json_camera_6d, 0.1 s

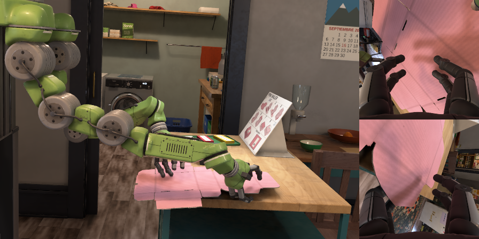R 236 225 1422, 52 47 71, 43 -87 26, 59, tips 18 -38 146, 18 37 147, -18 38 147, -18 -37 147. L -27 182 1535, 31 90 -32, -52 44 73, 59, tips 19 38 146, 18 -38 147, -18 -38 147, -18 38 146. Base. Camera 1364, 6 -98 -18
{"right": {"position": [0.236, 0.225, 1.422], "rotation": [-0.740, -0.170, 0.650, 0.427, -0.866, 0.260], "gripper": 0.059, "thumb": [0.018, -0.038, 0.146], "index": [0.018, 0.037, 0.147], "middle": [-0.018, 0.038, 0.147], "ring": [-0.018, -0.037, 0.147]}, "left": {"position": [-0.027, 0.182, 1.535], "rotation": [-0.796, 0.056, -0.602, -0.522, 0.440, 0.731], "gripper": 0.059, "thumb": [0.019, 0.038, 0.146], "index": [0.018, -0.038, 0.147], "middle": [-0.018, -0.038, 0.147], "ring": [-0.018, 0.038, 0.146]}, "base": [0.000, 0.000, 0.000]}

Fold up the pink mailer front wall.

{"right": {"position": [0.236, 0.224, 1.421], "rotation": [-0.741, -0.170, 0.650, 0.427, -0.866, 0.260], "gripper": 0.060, "thumb": [0.018, -0.038, 0.146], "index": [0.018, 0.038, 0.147], "middle": [-0.018, 0.038, 0.147], "ring": [-0.018, -0.038, 0.147]}, "left": {"position": [0.002, 0.189, 1.543], "rotation": [-0.817, 0.053, -0.574, -0.493, 0.453, 0.743], "gripper": 0.060, "thumb": [0.019, 0.038, 0.146], "index": [0.018, -0.038, 0.147], "middle": [-0.018, -0.038, 0.147], "ring": [-0.018, 0.038, 0.147]}, "base": [0.000, 0.000, 0.000]}
